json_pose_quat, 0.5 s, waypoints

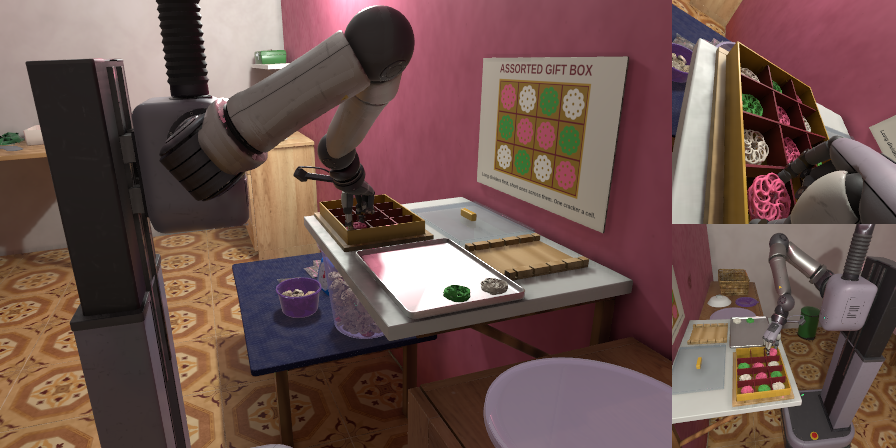R 349 84 41, 0 0 -100, 66 75 0, 24, tips 13 13 105, 12 64 105, 5 36 58, -8 35 51. Base. Camera 102 -879 382, 20 93 -32, 97 -22 -4
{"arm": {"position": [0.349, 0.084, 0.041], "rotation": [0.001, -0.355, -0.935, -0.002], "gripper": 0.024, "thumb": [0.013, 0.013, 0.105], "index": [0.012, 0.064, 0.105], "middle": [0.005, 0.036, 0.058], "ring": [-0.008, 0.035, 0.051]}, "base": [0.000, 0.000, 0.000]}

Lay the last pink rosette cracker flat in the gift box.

{"arm": {"position": [0.349, 0.084, 0.036], "rotation": [0.003, -0.359, -0.934, 0.001], "gripper": 0.027, "thumb": [0.013, 0.011, 0.105], "index": [0.013, 0.067, 0.106]}}
